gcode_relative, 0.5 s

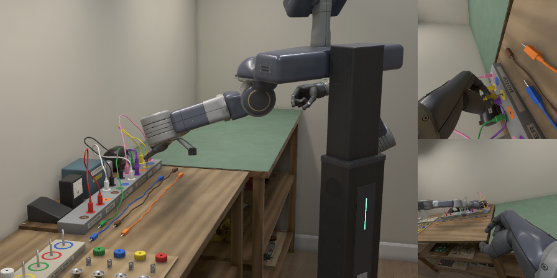R 361 -240 241, -33 76 -56, 85 49 17, 14, tips 15 26 124, 15 67 126, 6 44 74, -10 41 66, -21 39 60. L 606 278 77, 54 52 -65, -71 71 -2, 0, tips 17 -37 125, 16 -58 126, 7 -46 63, -10 -43 55, -22 -42 51. Base. Camera -1323 1406 681, 79 -57 -24, -59 -81 0

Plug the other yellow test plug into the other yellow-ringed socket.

T1 G91 G1 X0.0 Y0.0 Z0.0 A0.0 B0.0 C0.0 S14.0
T2 G91 G1 X0.1 Y0.3 Z-5.9 A0.0 B0.0 C0.0 S0.6
T2 M100 (thumb) -1.1 -0.3 -0.6
